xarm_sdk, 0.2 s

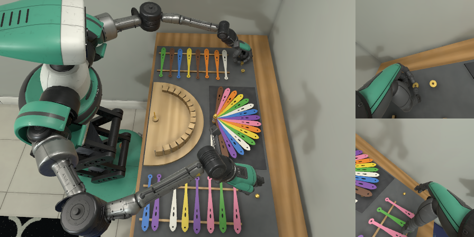R 647 -311 983, -1 0 -100, 100 3 -1, 96, tips 15 -12 123, 23 106 124, 6 106 125, -10 40 66, -21 39 60. L 757 353 818, 8 -21 -97, -94 -34 0, 4, tips 18 -32 107, 18 -59 109, 7 -44 67, -10 -41 60, -22 -40 55. Base. Camera 476 -571 1768, -3 52 -85, 100 4 -1
right.set_servo_cartesian([647.4, -311.4, 983.5, -179.6, 0.1, 91.6])
right.set_gripper_position(850)
right.move_thumb(15.1, -12.3, 123.0)
right.move_index(23.3, 105.6, 124.3)
right.move_middle(6.1, 106.3, 125.3)
right.move_ring(-9.7, 40.3, 66.3)
right.move_little(-21.1, 38.9, 60.0)
left.set_servo_cartesian([756.7, 352.7, 818.3, -179.7, -13.1, -70.4])
left.set_gripper_position(38)
left.move_thumb(17.7, -32.1, 106.9)
left.move_index(18.1, -59.2, 108.6)
left.move_middle(6.6, -43.6, 67.3)
left.move_ring(-9.7, -40.8, 60.4)
left.move_little(-21.6, -40.2, 54.9)
base.move(0.0, 0.0, 0.0)

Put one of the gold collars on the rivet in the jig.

right.set_servo_cartesian([647.3, -311.4, 983.7, -179.6, 0.1, 91.6])
right.move_thumb(14.9, -12.0, 123.1)
right.move_index(23.1, 105.6, 124.3)
right.move_middle(5.9, 106.3, 125.3)
right.move_ring(-9.8, 40.3, 66.2)
right.move_little(-20.9, 39.0, 60.1)
left.set_servo_cartesian([745.3, 342.6, 847.8, -179.7, -13.1, -72.6])
left.set_gripper_position(0)
left.move_thumb(17.7, -35.4, 104.9)
left.move_index(18.6, -54.7, 106.5)
left.move_middle(6.6, -43.6, 67.2)
left.move_ring(-9.7, -41.0, 60.2)
left.move_little(-21.1, -39.4, 55.5)
